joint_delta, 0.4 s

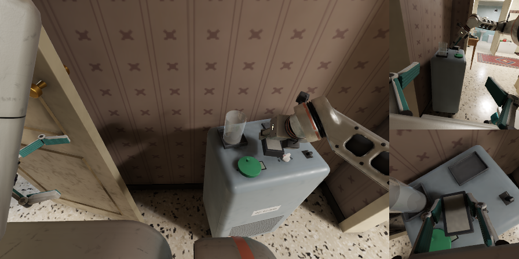R joints 2 88 36 126 -136 83 24, 626 -502 792, 56 -7 -83, -15 -99 -2, 59. L joints 36 54 -10 144 -88 46 -57, 477 99 868, 23 -97 -11, -97 -22 -12, 144. Torso joints 84. Camera 192 -226 1280, 70 -2 -72, -2 -100 0

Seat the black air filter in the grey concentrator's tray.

R447663490411523501735490
